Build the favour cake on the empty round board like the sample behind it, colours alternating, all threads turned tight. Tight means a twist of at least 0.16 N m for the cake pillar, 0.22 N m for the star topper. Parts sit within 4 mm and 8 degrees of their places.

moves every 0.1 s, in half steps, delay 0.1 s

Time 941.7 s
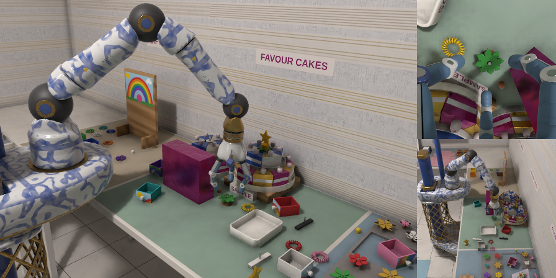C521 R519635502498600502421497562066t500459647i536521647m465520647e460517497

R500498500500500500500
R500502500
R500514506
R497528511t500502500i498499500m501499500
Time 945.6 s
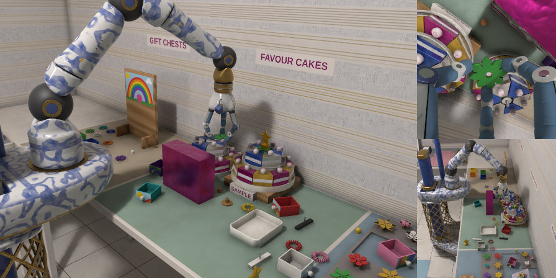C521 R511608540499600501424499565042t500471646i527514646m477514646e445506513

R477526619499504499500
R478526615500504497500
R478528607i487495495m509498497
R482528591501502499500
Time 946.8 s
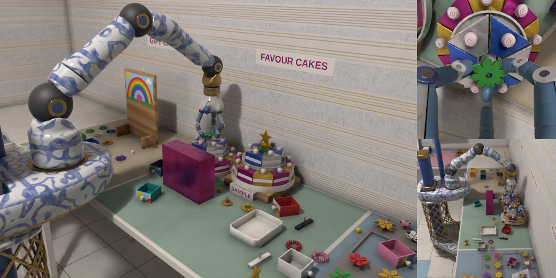C521 R505619574500600500426500567042t500472645i527515646m477514646e447517531

R500504500
R500506500
R499508499
R499506499
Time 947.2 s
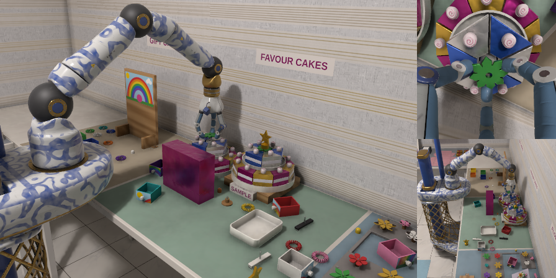C521 R505620574500600500426500567042t500472645i527515646m476514646e447517531

R500506500
R500504500t501504499
R500504500
R500504500
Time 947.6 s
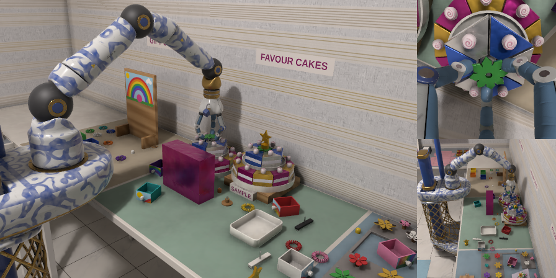C521 R504622573500600500426500567042t500472646i527515646m476514646e447518532

R500504500
R500504500
R500504500
R500506500
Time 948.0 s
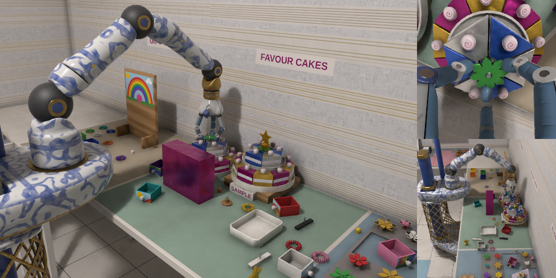C521 R504623573500600500426500567042t500471646i527515646m476514646e448518532

hold
R500502500
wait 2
Rt500502499i493497498m504499499
Rt500499500i499500500m501500500
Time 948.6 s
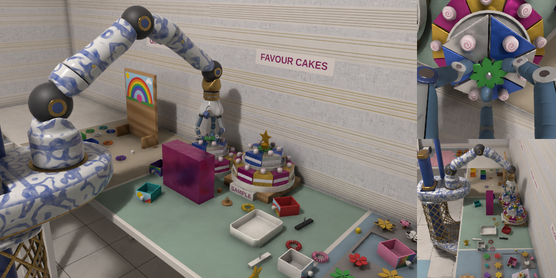C521 R505624574500600500426500567042t500471646i527515646m476514646e448519532

Ri501500500m499501500
Rt500499500i501501500m499501500
Rt500498500i501501500m498501500
Rt500497500i502501500m498502500
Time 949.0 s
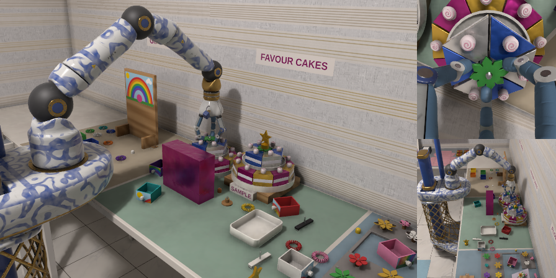C521 R505624574500600500426500567045t500470646i528516647m475514646e448519532

Rt500496500i503502500m497502500
Ri502501500m496503500
Rt500497501m496502500
Ri501501500
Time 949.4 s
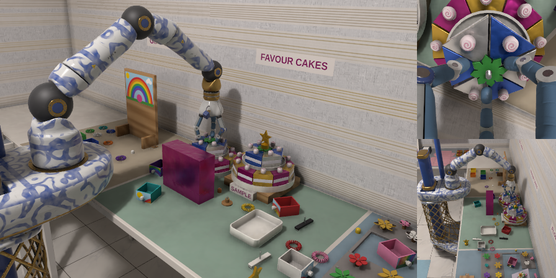C521 R505624574500600500426500567052t500466646i531518647m472517646e448519532

hold
hold
R501476493
R502454483499502501500t500503500i497499500m502499500
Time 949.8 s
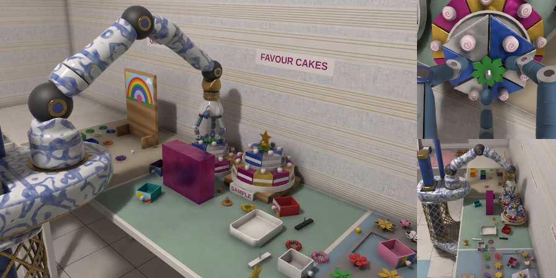C521 R504623573500600500426500567056t500464647i532518647m469518646e448519532

R506446450500510500500t500505500i496497500m504498500
R511454416500518500500t500505500i496497500
R513462394500522500500t500504500i496497500m504498500e485458452
R516466385499522501500t500502499i497499499e485462452
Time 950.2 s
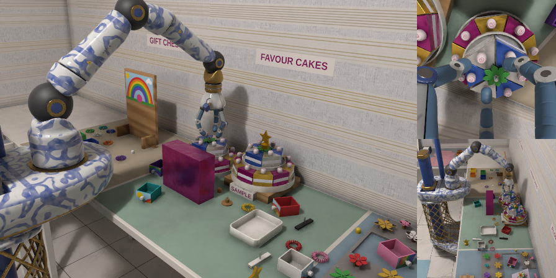C521 R507612558500600500433500575046t500469647i527516647m473516646e444509523

R516468382499524501500t500506498i493496498m506496498
R516470379499524501500t500501500i499500500m500499500
R516474379499524501500t500503500i497498499m503498499
R516480379499526501500t500498501i502501501m499501501
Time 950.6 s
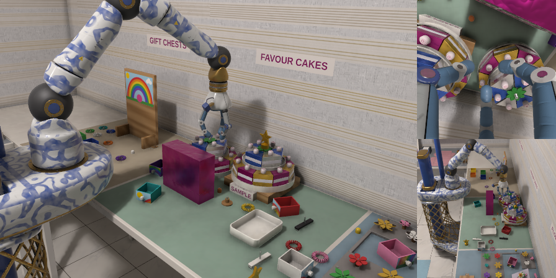C521 R510607536500600500445500584039t500473646i524514646m476514646e443504515

R516488379500526500500
R517496378499524499500
R516502379497524500500
R517508378499526501500
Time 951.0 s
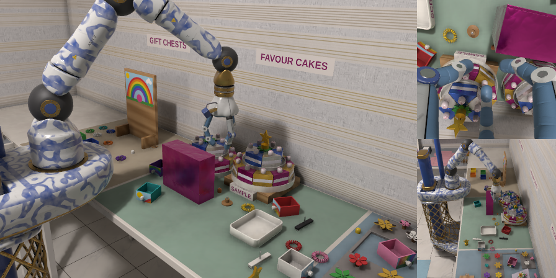C521 R513605511500600500461500592041t500471646i525514646m475514646e442501505

R517516378500526500500
R517522381500524500500
R516526382499524499500
R516530382499524499500
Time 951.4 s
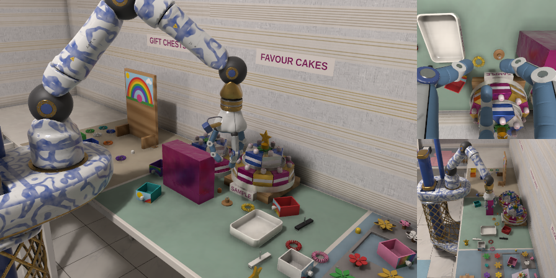C521 R517608486500600501479499598041t500471646i525514646m475514646e447503496

R516532379500524500500
R517532381500524500500e537536458
R517532384499524499500
R516532385499524499500
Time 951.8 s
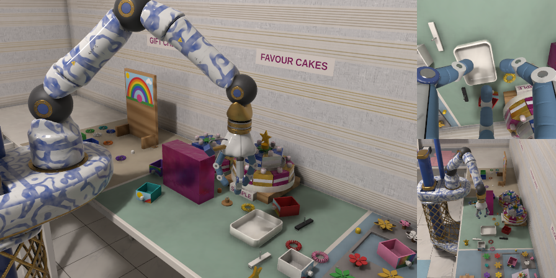C521 R521616458500600500498500600041t500471646i525514646m475514646e456511484

R516532382499524499500
R516532382499524499500
R516534382499522499500
R515534387499516499500
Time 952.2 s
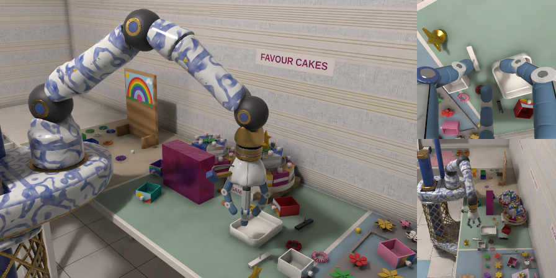C521 R524623433500600500515500599041t500471646i525514646m475514646e463523471

R513534391499510499500
R513534402
R510532432
R506528462
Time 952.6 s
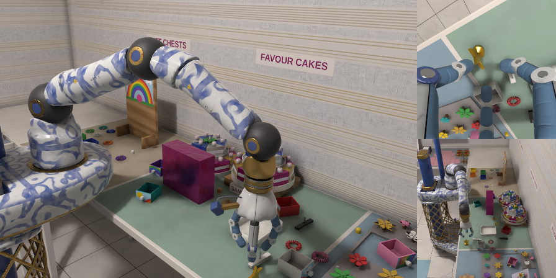C521 R526629414500600500520500598041t500471646i525514646m475514646e466534461

R503516486
hold
hold
hold
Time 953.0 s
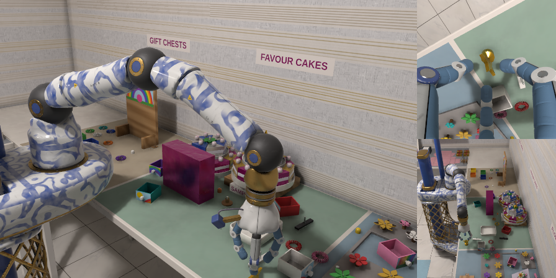C521 R527632411500600500520500598041t500471646i525514646m475514646e466539457

R504522504500502500500
R506546506t500502500i498499500m501499500
R507560504500502500500t500503499i496498499m504498499
R506558503500502500500t500501500i499499500m501499500
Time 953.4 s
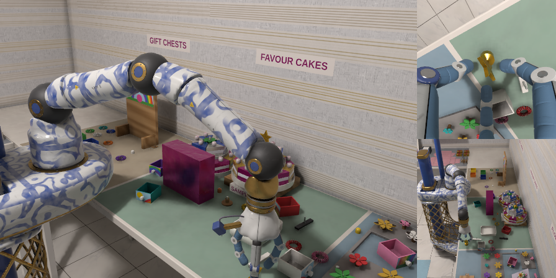C521 R528638412500600500520500598040t500472646i524514646m476514646e467542457

R503554503t500504499i495497499m505497499
R501544501t500501501i499500501m500500501
R497528500t500503501i497498501m503498501
R499514499t500503501i497498501m503498501
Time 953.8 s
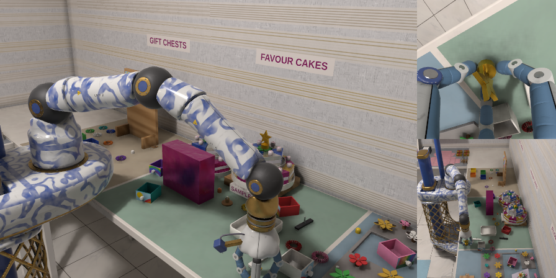C521 R528649412500600500521500598033t500475646i521512646m479512646e469549455

Rt500505500i496498500m504498500
Rt500505498i494497497m506497497
Rt500510496i488493494m512493494
Rt500513494i483490491m516490491
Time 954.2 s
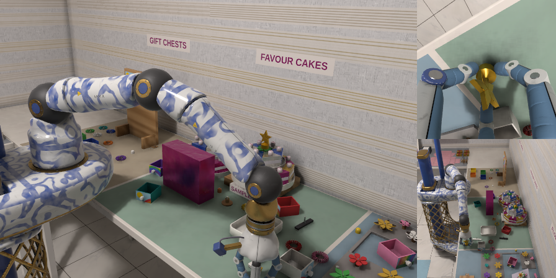C521 R528650412500600500521500598023t500480646i516510646m484510645e469550455

Rm515491493
Ri486491493m514492493
hold
hold
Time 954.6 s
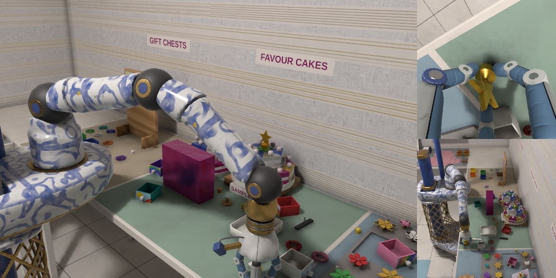C521 R528650412500600500521500598021t500480646i516509646m485509645e469550455

R500474500
R499448504
R496422524500502500500e491436533
R494414550500504500500
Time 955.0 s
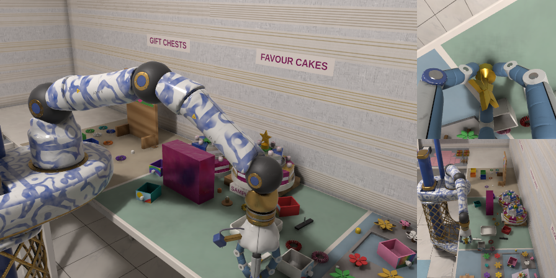C521 R528643413500600500521500598021t500480646i516509646m485509645e469546456

R489424584499506499500
R484444606499510499500
R481454623500512500500
R483458625500512500500
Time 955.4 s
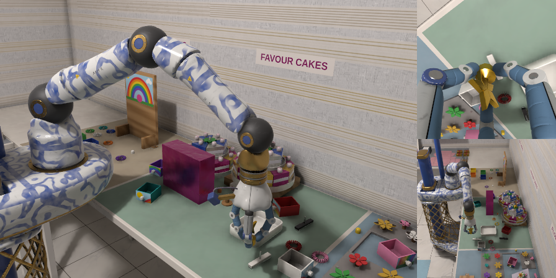C521 R525627434502600499528501596021t500480646i516509646m485509645e464524473

R481460623500510500500m513491493
R481458623499510499500
R483458622500510500500
R483458622500512500500
